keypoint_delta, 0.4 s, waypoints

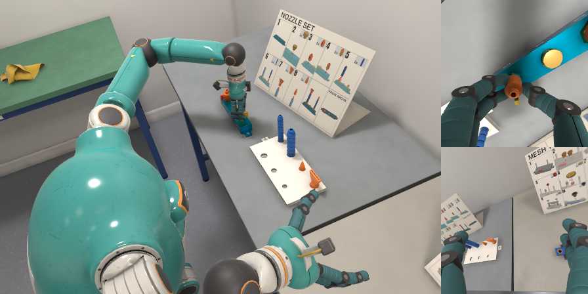R 112 556 299, 69 50 53, 34 42 -84, 126, tips 0 -75 146, 12 74 147, -12 74 147. L -42 819 938, 0 100 0, 27 0 96, 13, tips 0 17 145, 12 -15 147, -12 -13 146. Base. Camera 885, -10 72 69, 99 14 0

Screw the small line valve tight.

R500500500501501500500500500 L502499498510500477491500524t500476489i500520492m500517493 B500500500
